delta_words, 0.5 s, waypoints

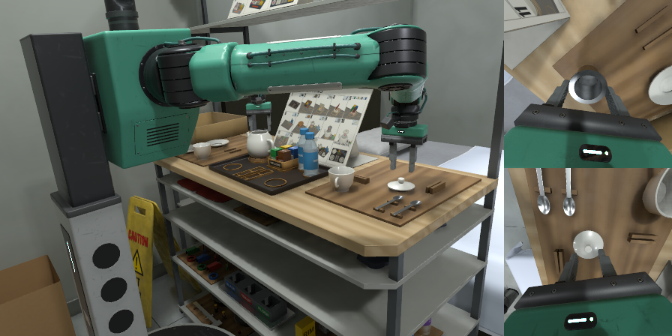R 403 350 998, 0 100 0, -77 0 63, 40. L 11 350 1679, 0 100 0, -99 0 16, 71. Base. Camera 427, -3 30 95, 100 8 0

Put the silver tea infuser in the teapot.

R right 0 tipaway 0 L left 1 up 27 near 15 tipaway 0 close 10 B500500500
